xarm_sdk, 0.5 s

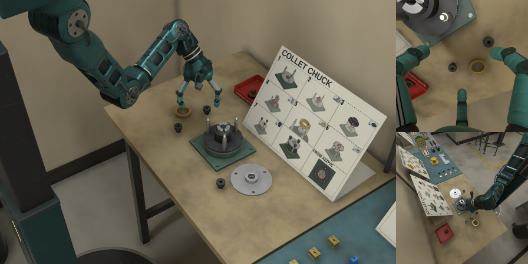R 497 68 973, 0 -1 -100, -45 89 -1, 104, tips 0 -64 152, 51 29 152, -50 29 152. Base. Camera -266 -998 2101, 41 58 -70, 81 -59 -1
arm.set_servo_cartesian([497.3, 67.5, 973.1, -179.6, 0.1, -153.4])
arm.set_gripper_position(598)
arm.move_thumb(0.0, -64.2, 152.4)
arm.move_index(50.6, 29.2, 152.4)
arm.move_middle(-50.4, 29.1, 152.3)
base.move(0.0, 0.0, 0.0)

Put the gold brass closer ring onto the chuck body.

arm.set_servo_cartesian([492.9, 151.8, 921.5, -180.0, 0.1, -153.3])
arm.set_gripper_position(437)
arm.move_thumb(0.0, -47.8, 152.4)
arm.move_index(38.6, 22.0, 152.4)
arm.move_middle(-37.9, 22.2, 152.3)
base.move(-0.1, 0.0, 0.0)
